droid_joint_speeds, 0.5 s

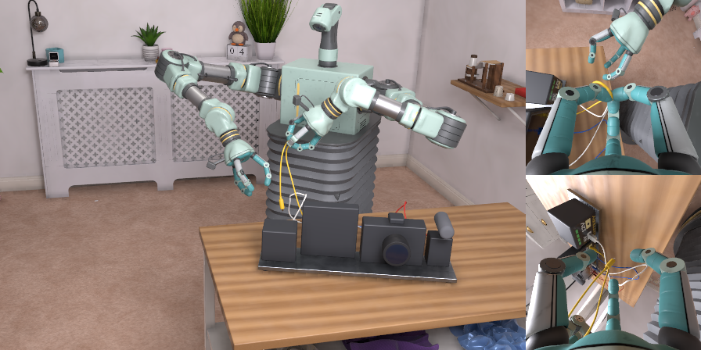R joints 109 38 -122 117 96 -28 -104, 489 -38 140, 23 63 -74, -94 -6 -33, 56, tips 0 -36 147, 32 18 146, -31 18 147. L joints 89 46 -68 122 -101 75 -61, 442 48 273, 16 -69 -71, -51 -67 54, 0, tips 0 6 133, 5 -5 132, -7 -4 135. Torso joints 249. Base. Camera 2039 725 854, -84 -40 -36, -44 90 2

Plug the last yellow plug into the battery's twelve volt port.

[0.00, 0.00, 0.00, 0.00, 0.00, 0.00, 0.00, 0.61, 0.000, 0.000, 0.000, 0.000, 0.000, 0.000, 0.000, 0.000, 0.000, 0.00, 0.00, 0.00, 0.00, 0.00, 0.00, 0.00, 0.89, 0.000, 0.000, 0.000, 0.000, 0.000, 0.000, 0.000, 0.000, 0.000, 0.000, 0.000, 0.000, 0.000]
